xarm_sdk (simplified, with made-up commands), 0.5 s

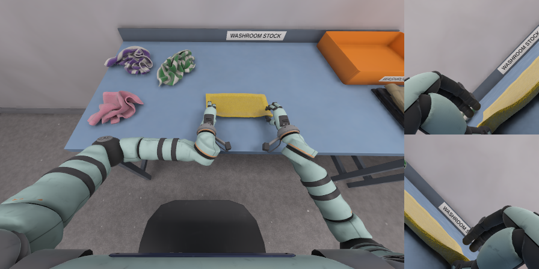R 523 -272 829, 71 5 -71, 70 4 71, 23, tips 13 21 104, 18 56 105, 4 57 105. L 525 -38 833, 70 -6 -71, -71 5 -70, 23, tips 13 -21 104, 18 -57 105, 3 -56 105. Base. Head 0 49. Camera 178 -1 1274, 48 0 -87, 0 -100 0
right.set_servo_cartesian([523.3, -272.0, 829.0, 134.9, -0.5, 93.4])
right.set_gripper_position(240)
right.move_thumb(13.0, 21.4, 104.4)
right.move_index(17.5, 56.5, 104.9)
right.move_middle(3.6, 57.0, 105.1)
left.set_servo_cartesian([524.7, -38.2, 833.3, -135.3, -0.4, -94.7])
left.set_gripper_position(239)
left.move_thumb(12.8, -21.4, 104.1)
left.move_index(17.5, -56.8, 105.1)
left.move_middle(3.5, -56.5, 105.1)
base.move(0.0, 0.0, 0.0)
head.move(0.0, 48.7)

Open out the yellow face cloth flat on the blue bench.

right.set_servo_cartesian([508.7, -274.0, 839.0, 134.9, -0.5, 93.4])
right.set_gripper_position(238)
right.move_thumb(13.3, 20.8, 104.2)
right.move_index(17.6, 56.4, 104.8)
right.move_middle(3.6, 57.4, 105.2)
left.set_servo_cartesian([509.1, -36.0, 843.6, -135.4, -0.4, -94.7])
left.set_gripper_position(241)
left.move_thumb(12.1, -20.9, 104.0)
left.move_index(17.5, -56.7, 105.1)
left.move_middle(3.4, -56.8, 105.2)
base.move(0.0, 0.1, 0.0)
